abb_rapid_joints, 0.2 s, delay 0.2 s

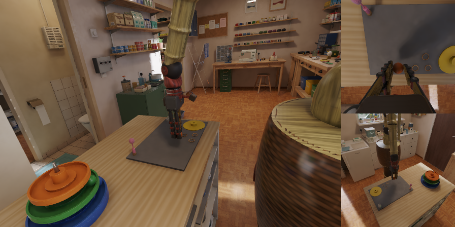R joints 14 25 41 92 -1 23 -24, 533 -127 98, 0 -1 -100, 19 -98 1, 33. Torso joints 412. Base. Camera 174 428 458, 53 -76 -37, -84 -54 -10
MoveAbsJ [14.1,24.6,40.7,91.7,-1.1,22.7,-23.8], vmax, fine, tool0;
g_MoveTo 32.7;
Set_torso [411.9];
Set_base [0.0,0.0,0.0];

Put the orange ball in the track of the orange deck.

MoveAbsJ [4.0,22.7,38.8,91.7,0.0,26.6,-15.9], vmax, fine, tool0;
g_MoveTo 24.4;
Set_base [0.2,-0.1,0.0];
